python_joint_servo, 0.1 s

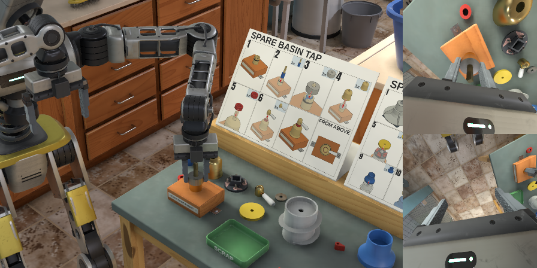R joints 121 16 -85 98 -59 98 -95, 341 -6 342, 0 0 -100, 0 100 0, 110. L joints 87 69 -98 110 85 -80 12, 400 316 79, 1 0 -100, 50 86 0, 41. Torso joints 395. Base. Camera 1459 -408 1052, -69 48 -55, 57 82 0
right.servo_j([2.106, 0.287, -1.490, 1.710, -1.025, 1.714, -1.657])
right.gripper.move(0.110)
left.servo_j([1.519, 1.199, -1.715, 1.929, 1.481, -1.392, 0.210])
left.gripper.move(0.041)
torso.move(0.395)
base.move(0.000, 0.000, 0.000)

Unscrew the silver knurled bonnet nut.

right.servo_j([2.103, 0.288, -1.492, 1.714, -1.028, 1.710, -1.656])
left.servo_j([1.495, 1.198, -1.691, 1.927, 1.472, -1.399, 0.691])
left.gripper.move(0.031)
torso.move(0.396)
